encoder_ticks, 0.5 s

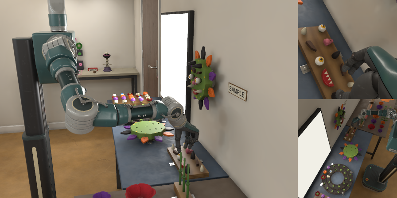R joints 22 59 -29 92 74 -53 -22, 533 -313 118, -1 0 -100, 83 55 -1, 38, tips 15 20 124, 24 70 125, 6 74 125, -10 40 66, -22 39 60. Torso joints 803. Base. Camera 198 -1295 626, 18 94 -28, 98 -19 -1
2298,2723,1712,3095,2895,1449,1802,38,15,20,124,24,70,125,6,74,125,-10,40,66,-22,39,60,803,0,0,2048

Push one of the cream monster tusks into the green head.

2401,2564,1687,2772,2911,1484,1605,28,15,25,124,23,68,125,6,69,125,-10,40,66,-21,39,60,804,0,0,2048
